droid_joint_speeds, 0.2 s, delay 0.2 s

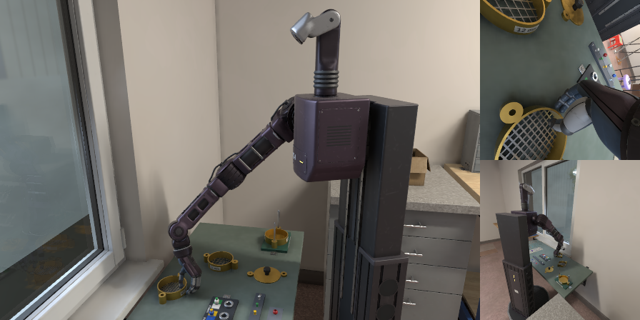R joints 44 20 -80 38 90 -58 -154, 464 -144 21, 41 10 -90, -86 38 -35, 19, tips 13 23 104, 17 55 105, 3 55 105, -10 56 102, -23 57 92. Torso joints 788. Base. Camera 434 909 776, -15 -95 -28, -99 16 -2

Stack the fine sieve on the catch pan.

[0.00, 0.00, 0.00, 0.00, 0.00, 0.00, 0.00, 0.92, 0.000, 0.011, 0.000, 0.000, -0.015, 0.000, 0.000, -0.018, 0.001, 0.000, -0.018, 0.000, -0.001, -0.018, 0.000, 0.000, 0.000, 0.000, 0.00]
